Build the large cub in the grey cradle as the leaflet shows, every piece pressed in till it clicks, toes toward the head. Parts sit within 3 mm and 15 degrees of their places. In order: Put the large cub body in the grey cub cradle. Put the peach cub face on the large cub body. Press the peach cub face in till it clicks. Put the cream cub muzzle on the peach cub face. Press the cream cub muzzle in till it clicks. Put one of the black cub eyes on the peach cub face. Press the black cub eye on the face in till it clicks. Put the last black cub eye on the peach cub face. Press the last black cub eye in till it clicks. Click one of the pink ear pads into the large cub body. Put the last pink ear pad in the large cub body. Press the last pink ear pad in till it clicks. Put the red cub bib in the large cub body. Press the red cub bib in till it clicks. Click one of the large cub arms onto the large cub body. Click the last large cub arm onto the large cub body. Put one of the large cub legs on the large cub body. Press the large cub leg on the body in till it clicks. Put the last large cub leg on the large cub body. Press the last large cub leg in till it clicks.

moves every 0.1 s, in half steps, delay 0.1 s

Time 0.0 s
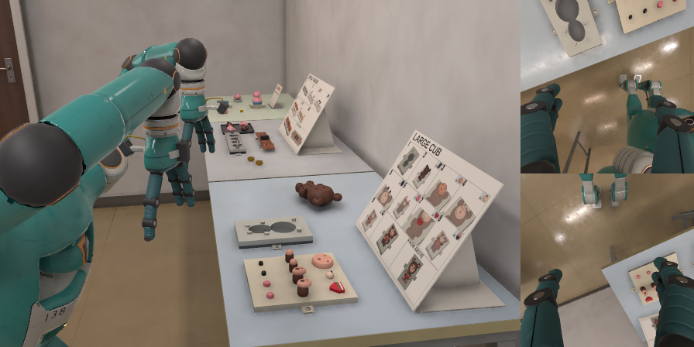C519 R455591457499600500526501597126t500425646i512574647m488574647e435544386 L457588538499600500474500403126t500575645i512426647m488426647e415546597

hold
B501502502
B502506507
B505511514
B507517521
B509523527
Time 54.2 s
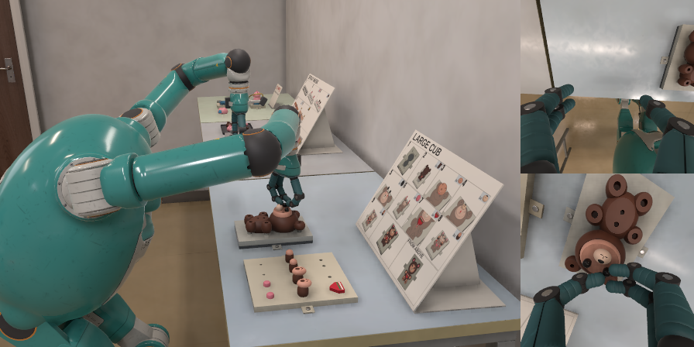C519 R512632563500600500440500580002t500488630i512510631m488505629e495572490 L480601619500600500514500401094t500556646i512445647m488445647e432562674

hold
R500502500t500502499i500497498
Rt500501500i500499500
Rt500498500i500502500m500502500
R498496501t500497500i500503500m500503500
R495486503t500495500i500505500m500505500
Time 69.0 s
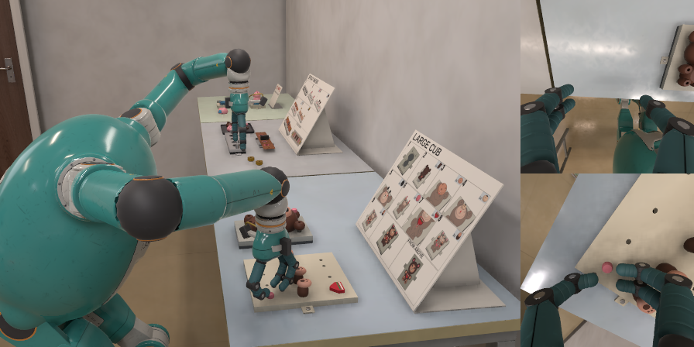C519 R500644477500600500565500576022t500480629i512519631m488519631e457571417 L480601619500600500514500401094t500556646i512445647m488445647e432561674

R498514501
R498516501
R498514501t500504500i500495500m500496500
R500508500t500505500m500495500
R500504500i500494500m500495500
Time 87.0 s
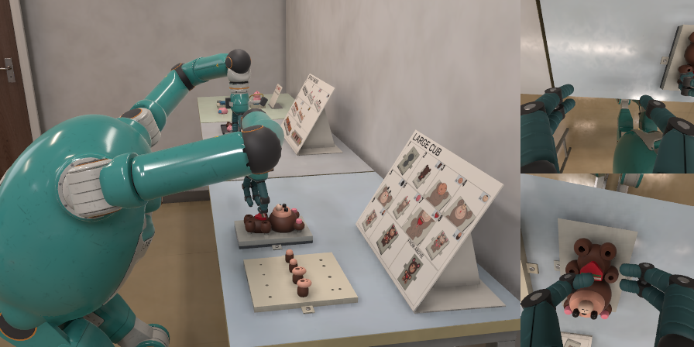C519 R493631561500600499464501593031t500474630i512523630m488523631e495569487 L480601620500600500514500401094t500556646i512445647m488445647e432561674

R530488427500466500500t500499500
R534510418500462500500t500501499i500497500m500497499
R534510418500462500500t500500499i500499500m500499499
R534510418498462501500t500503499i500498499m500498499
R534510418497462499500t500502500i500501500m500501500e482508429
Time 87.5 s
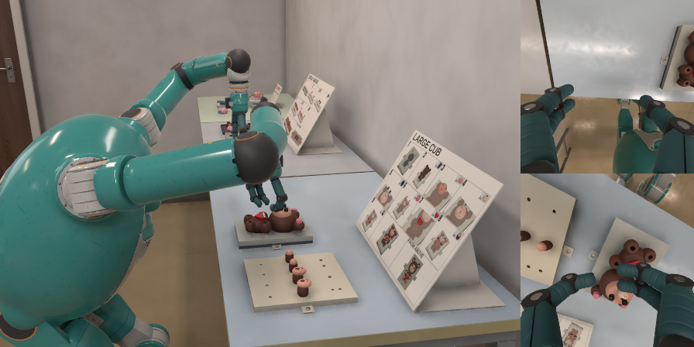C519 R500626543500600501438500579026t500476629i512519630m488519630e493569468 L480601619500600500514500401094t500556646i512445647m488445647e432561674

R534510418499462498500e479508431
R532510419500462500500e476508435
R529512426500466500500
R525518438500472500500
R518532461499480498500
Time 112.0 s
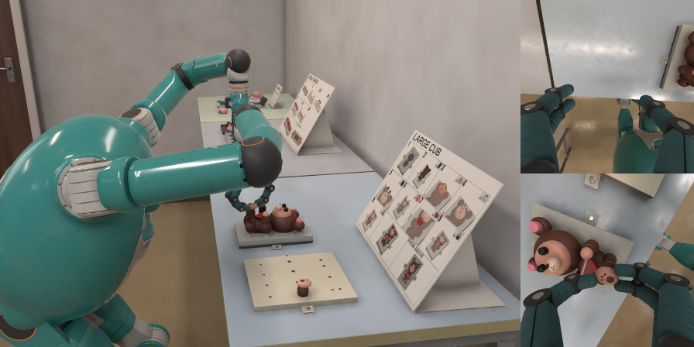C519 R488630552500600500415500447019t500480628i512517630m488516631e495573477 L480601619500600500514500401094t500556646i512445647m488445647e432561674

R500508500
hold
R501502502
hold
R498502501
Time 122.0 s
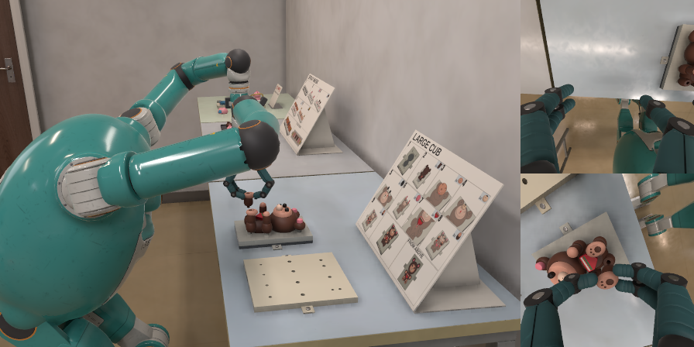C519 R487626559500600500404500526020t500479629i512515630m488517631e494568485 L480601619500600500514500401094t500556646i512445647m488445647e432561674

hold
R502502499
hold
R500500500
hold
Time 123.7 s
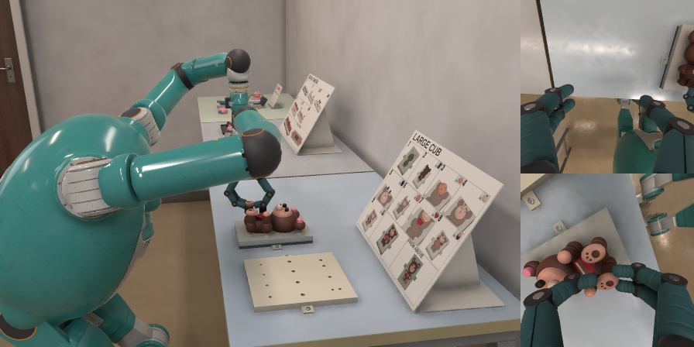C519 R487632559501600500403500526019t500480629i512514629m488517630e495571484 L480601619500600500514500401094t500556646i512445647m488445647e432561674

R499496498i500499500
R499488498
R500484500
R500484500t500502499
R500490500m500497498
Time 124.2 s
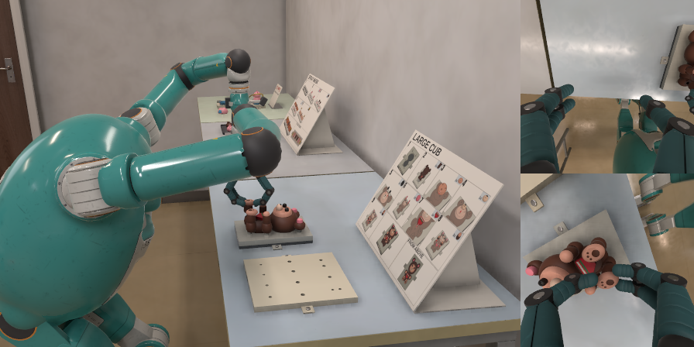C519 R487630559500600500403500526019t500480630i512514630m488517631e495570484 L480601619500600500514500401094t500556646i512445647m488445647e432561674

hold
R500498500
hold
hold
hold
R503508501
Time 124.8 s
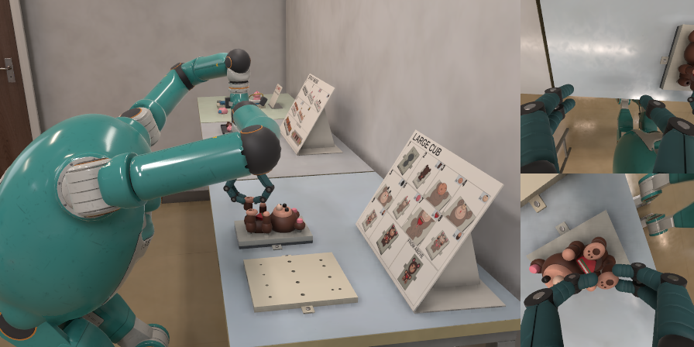C519 R487628559500600500403500526019t500480630i512514630m488517631e495570484 L480601619500600500514500401094t500556646i512445647m488445647e432561674

R504516502
R504514502
R503508501
hold
R500502500
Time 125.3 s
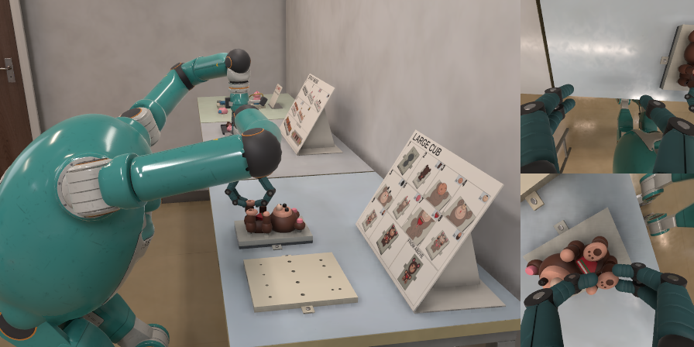C519 R488631559500600500403500526019t500480630i512514630m488517631e495571485 L480601619500600500514500401094t500556646i512445647m488445647e432561674

hold
R498502501
hold
R497500499
R499500498
R501500497
R502502499
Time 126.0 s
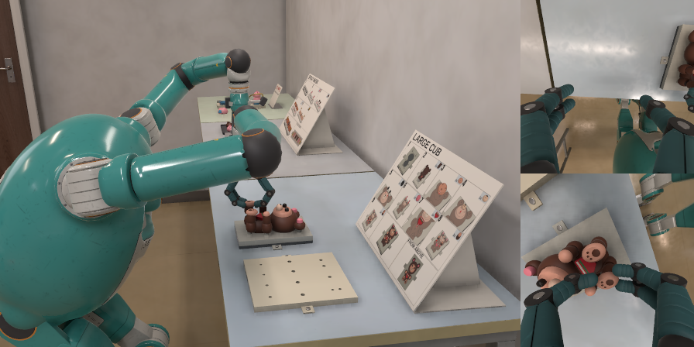C519 R487631559500600500403500526019t500480630i512514630m488517631e495571485 L480601619500600500514500401094t500556646i512445647m488445647e432561674

R503502501
hold
R501500502
R498504501
R496506498
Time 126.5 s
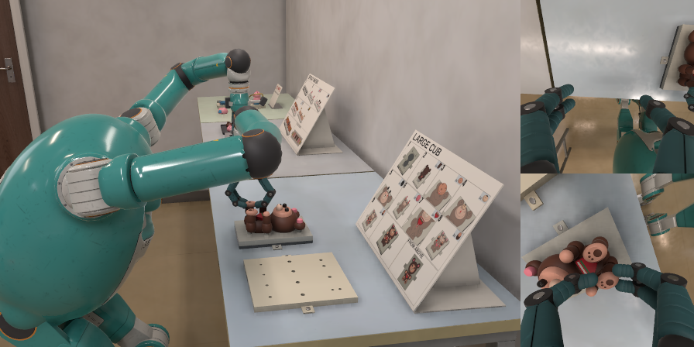C519 R488631559500600500403500526019t500480630i512514630m488517631e495572485 L480601619500600500514500401094t500556646i512445647m488445647e432561674

R496504498
hold
hold
R500502500t500501500i500499500m500499500
Rt500500501i500499500m500499500
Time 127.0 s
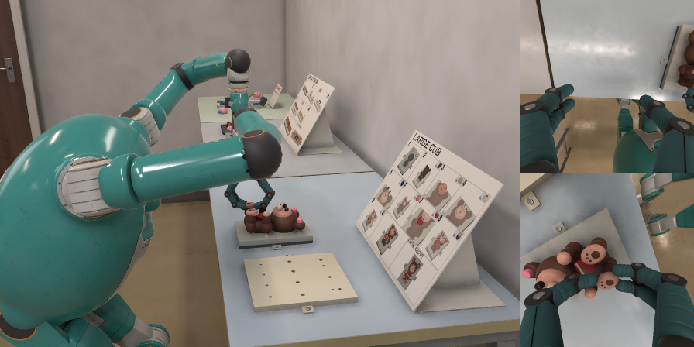C519 R487632559500600500403500526019t500479630i512514630m488517631e495572484 L480601619500600500514500401094t500556646i512445647m488445647e432561674

Rt500498500i500502500m500502500
R500496500t500497500i500503500m500503500
R498482501t500496500i500505500m500504500e497484502
R497472502t500493500i500510500m500508500e495476503
R481478507t500495499i500509500
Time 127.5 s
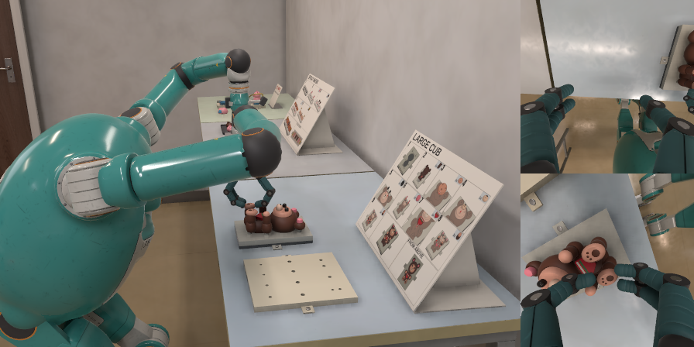C519 R487630559500600500403500526027t500476630i512518630m488521631e495571484 L480601619500600500514500401094t500556646i512445647m488445647e432561674

R466492509t500497499i500507500
R466502509
R475510509
R490516504t500501500
R504520500
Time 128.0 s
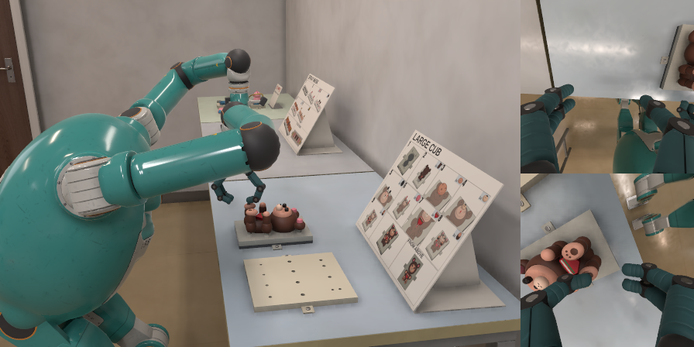C519 R480629561500600500403500526038t500472629i512526630m488527631e494569487 L480601619500600500514500401094t500556646i512445647m488445647e432560674

R506522499
R502526499t500499502
R499526498t500498504
Rt500497506
Rt500496507
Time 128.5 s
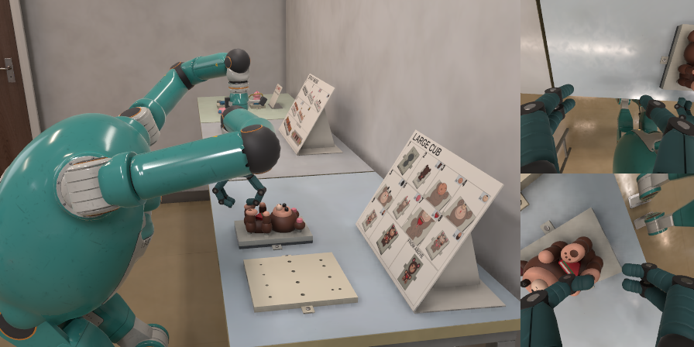C519 R481631561502600500404502527034t500475625i512526630m488527631e495570487 L480601619500600500514500401094t500556646i512445647m488445647e432560674

Rt500495508
R497516499t500494509
R497498499t500494509
R499476498t500493508
R502444499t500494506
R503414498t500495500i500504500m500503499e487452494
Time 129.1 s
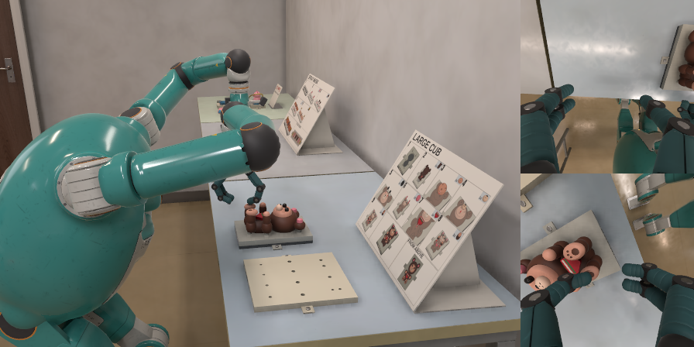C519 R481625561501600500404501526041t500469634i512526630m488527631e494567487 L480601619500600500514500401094t500556646i512445647m488445647e432561674

R512406488t500494501i500512509m500512508e484448486
R524410478t500492506i500511510m500511510e486458478
R543422464t500491508i500508509e489470467
R556438454t500494506i500505505m500505505e491480459
R559452452t500497503e494490459
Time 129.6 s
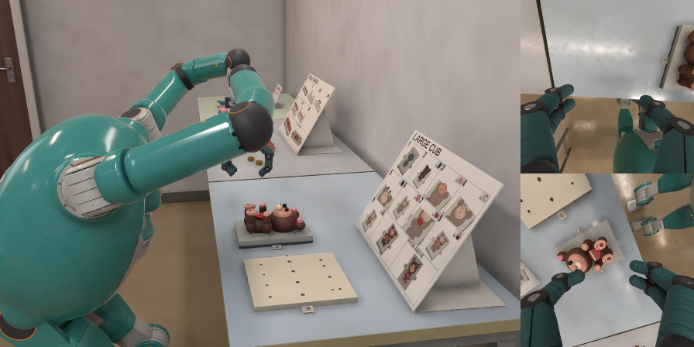C519 R490603554500600500404500526064t500458641i512539641m488539641e491557480 L480601619500600500514500401094t500556646i512445647m488445647e432561674

R554460458e494492468
R538476470e496496479
R522486482e496496486
R511494491
R505496497
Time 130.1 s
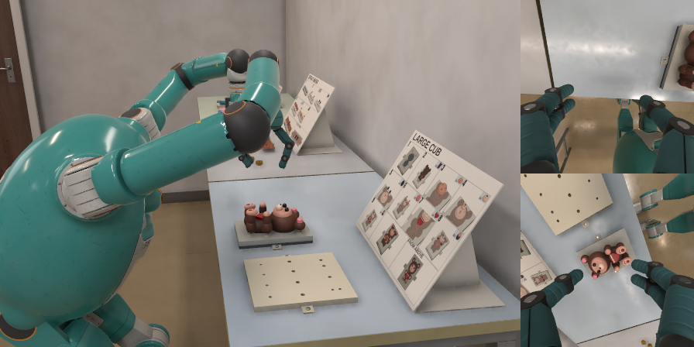C519 R499597547500600500404500526067t500457642i512541643m488541642e490556474 L480601619500600500514500401094t500556646i512445647m488445647e432561674

hold
hold
hold
hold
hold
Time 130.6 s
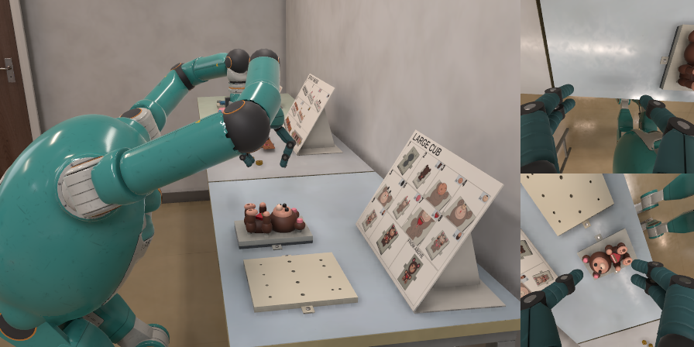C519 R499596547500600500404500526067t500457642i512541643m488541642e489556474 L480601619500600500514500401094t500556646i512445647m488445647e432561674

hold
hold
hold
hold
hold
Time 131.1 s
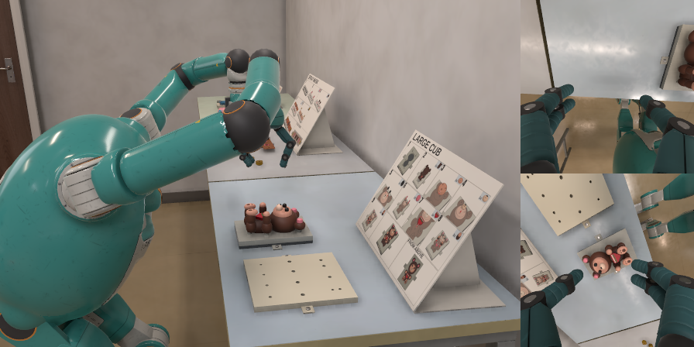C519 R499596547500600500404500526067t500457642i512541643m488541642e489556474 L480601619500600500514500401094t500556646i512445647m488445647e432561674

done
